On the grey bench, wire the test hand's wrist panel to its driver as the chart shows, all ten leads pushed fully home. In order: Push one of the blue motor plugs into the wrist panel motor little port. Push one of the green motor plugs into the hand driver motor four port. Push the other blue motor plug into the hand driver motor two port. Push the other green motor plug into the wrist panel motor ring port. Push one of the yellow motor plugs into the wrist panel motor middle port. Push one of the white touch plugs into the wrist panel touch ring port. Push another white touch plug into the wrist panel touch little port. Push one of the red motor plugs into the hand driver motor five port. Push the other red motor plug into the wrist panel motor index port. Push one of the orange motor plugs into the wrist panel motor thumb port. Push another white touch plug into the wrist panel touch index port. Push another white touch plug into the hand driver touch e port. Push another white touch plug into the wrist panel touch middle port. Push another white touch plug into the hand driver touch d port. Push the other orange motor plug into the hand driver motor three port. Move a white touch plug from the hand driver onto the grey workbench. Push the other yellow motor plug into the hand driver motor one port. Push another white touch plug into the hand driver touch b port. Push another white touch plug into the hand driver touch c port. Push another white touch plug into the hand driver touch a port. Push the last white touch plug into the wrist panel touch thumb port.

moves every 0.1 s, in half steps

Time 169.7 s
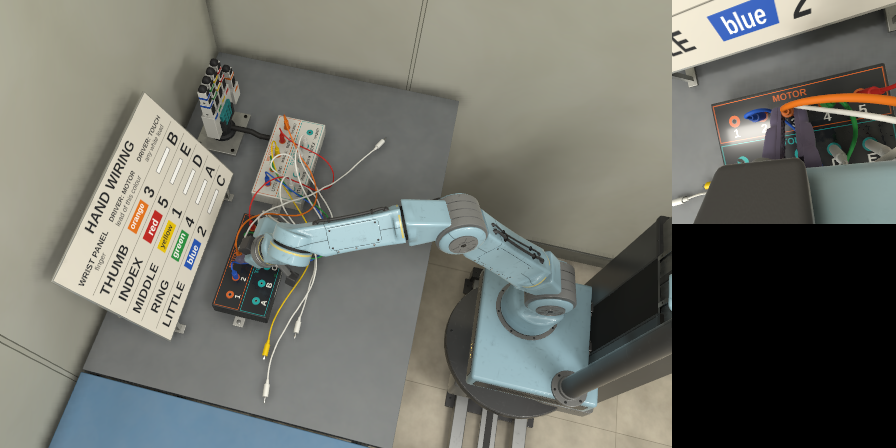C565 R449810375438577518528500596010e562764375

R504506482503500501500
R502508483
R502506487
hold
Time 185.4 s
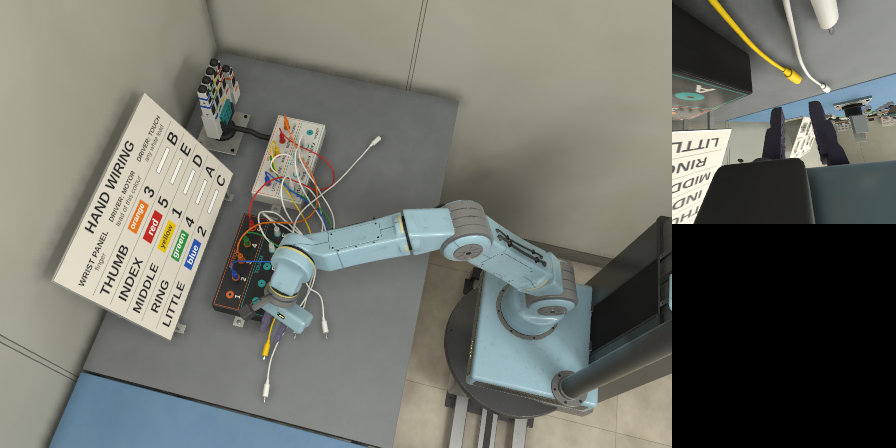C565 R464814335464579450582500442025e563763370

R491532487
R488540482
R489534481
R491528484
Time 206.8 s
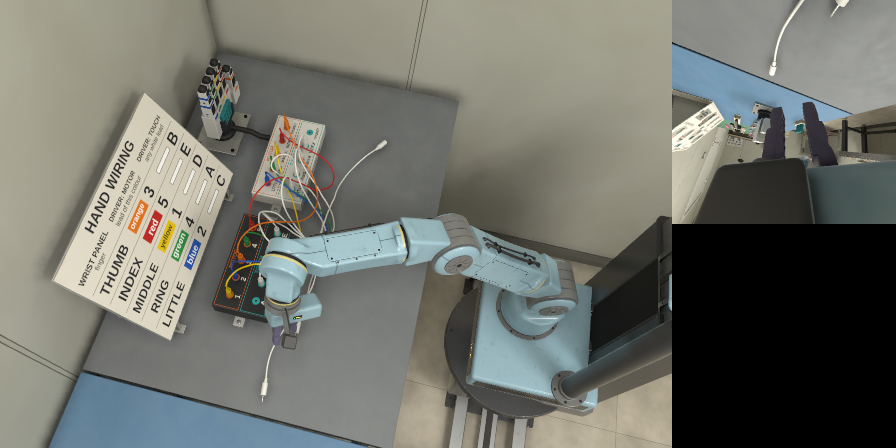C565 R473799325489587452591529531019e558768366

R469526460467530473500
R468526463467530473500
R470532466468530474500
R473542472469530476500
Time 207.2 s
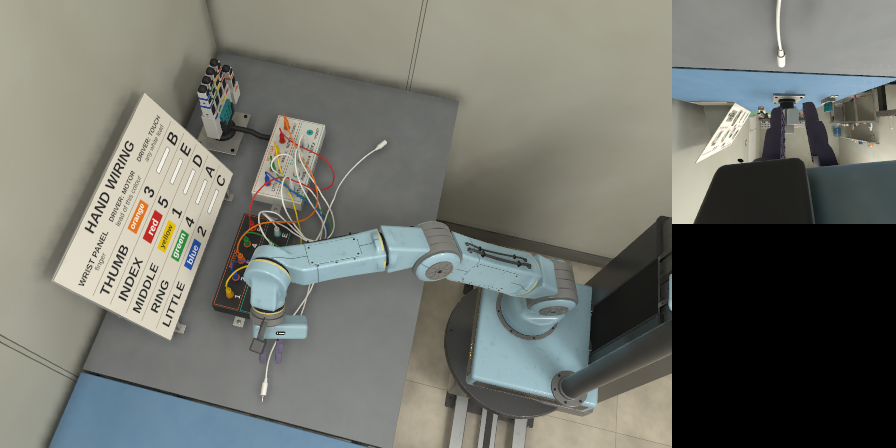C565 R465806316492573432599511500019e550777366

R480548484475526480500
R484548495480520484500
R491536500486512492500
R496518502494504497500
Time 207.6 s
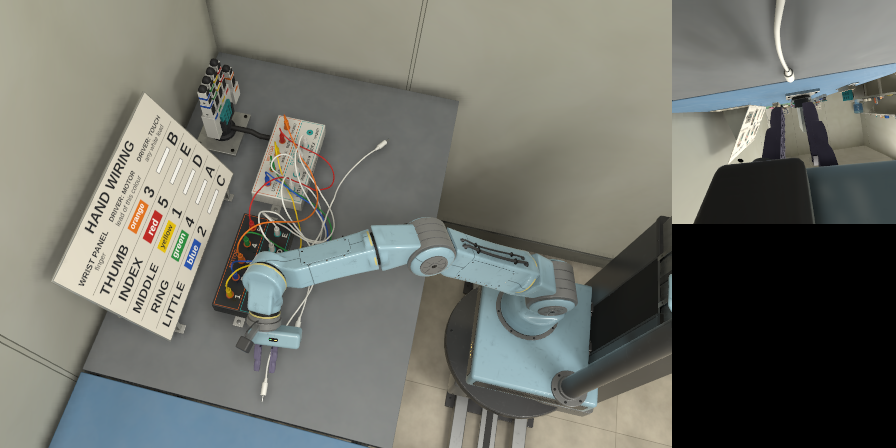C565 R463815315489565424599500487019e548779369

hold
hold
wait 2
R500512488
R498524476
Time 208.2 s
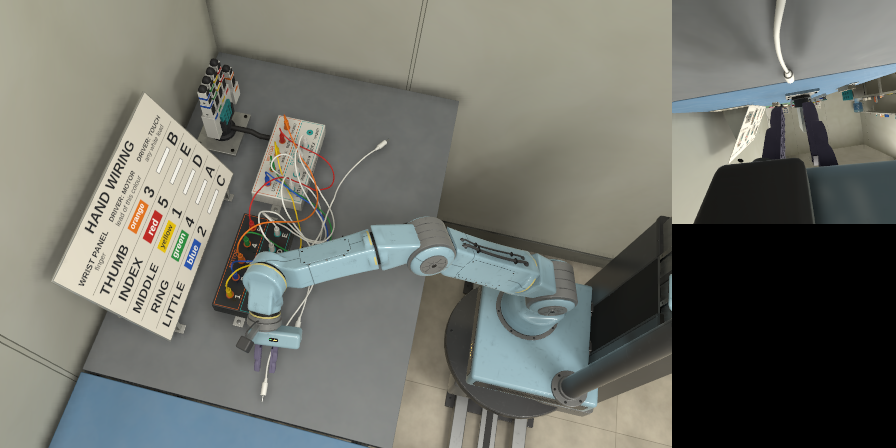C565 R463816314490564424599500487019e548779369

R498530467500498500500
R498528471
R499526478e492512498
R499524487e494508501
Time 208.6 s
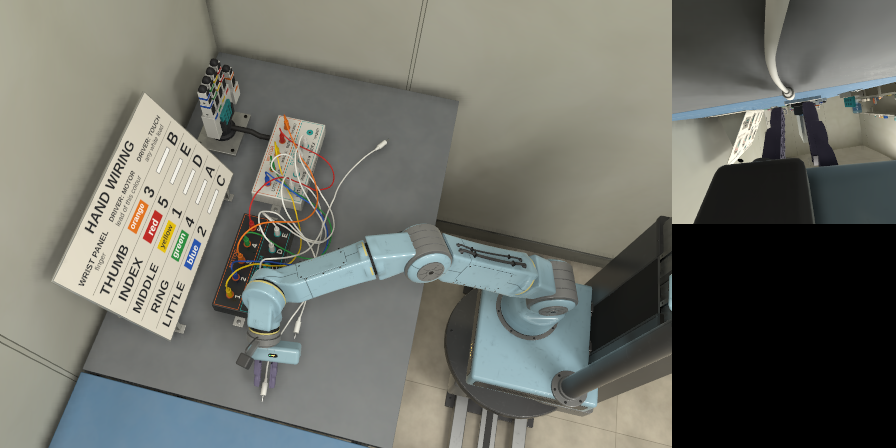C565 R462822308490564424599500488019e546782367

R498522496e496506500
R499518498e496504502
R500512500
hold
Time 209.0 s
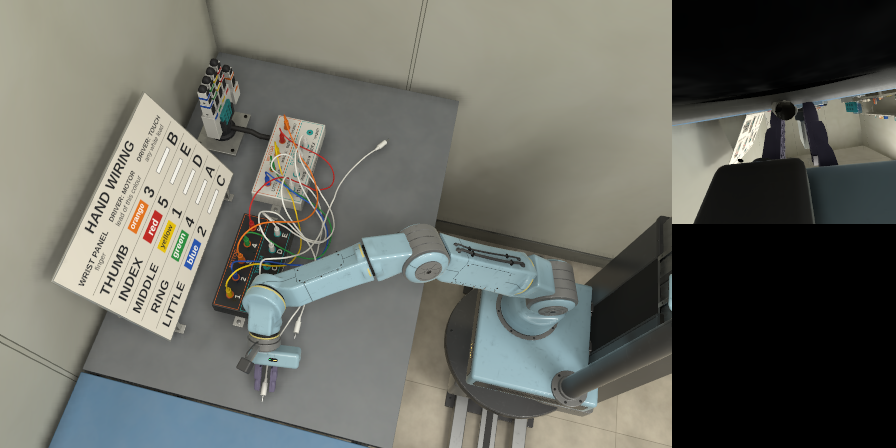C565 R462826307490564424599500487019e546783367

hold
R500500500502500499481
hold
hold
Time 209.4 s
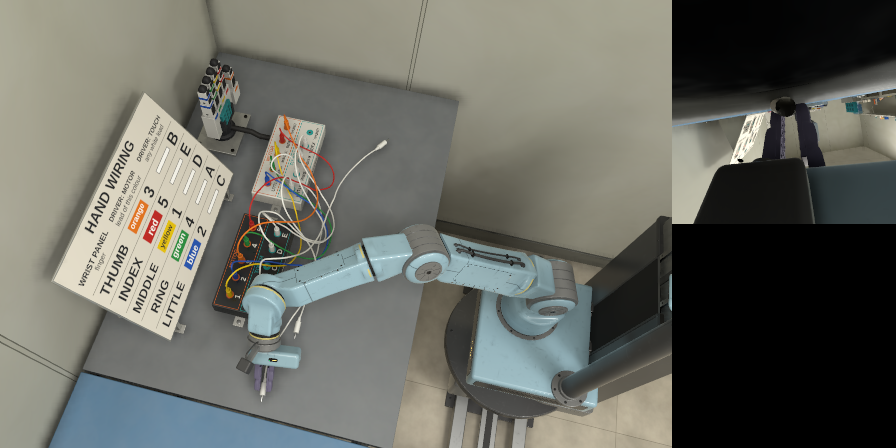C565 R462826307491565424599500487011e546783367

hold
hold
hold
hold
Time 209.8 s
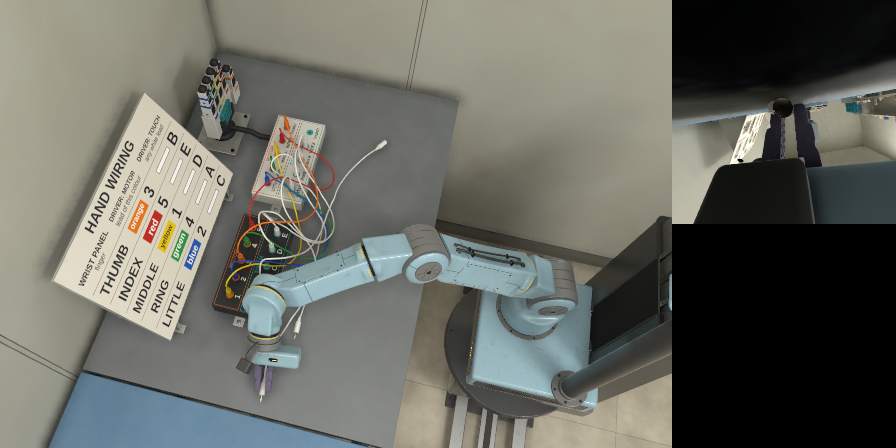C565 R462826307491565424599500487010e546783367

hold
R500476500506494506500
R502450504511488512500
R511434517521480518500
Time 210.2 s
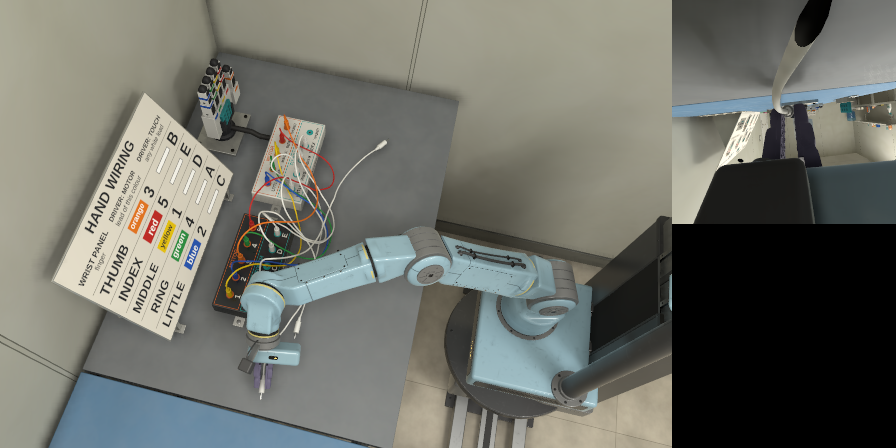C565 R463819308491569428600506494010e546782365

R520432532529474523500
R527436545531470526500
R531444552533470527500
R534448557533468527500
